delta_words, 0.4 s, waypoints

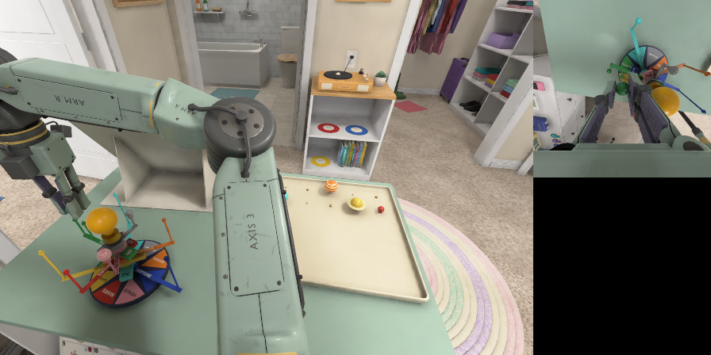R -389 340 354, 0 100 0, 100 0 2, 20. Base. Camera 532, 0 61 79, 100 0 0

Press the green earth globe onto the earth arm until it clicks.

R down 3 away 1 tipaway 0 close 9 B500500500
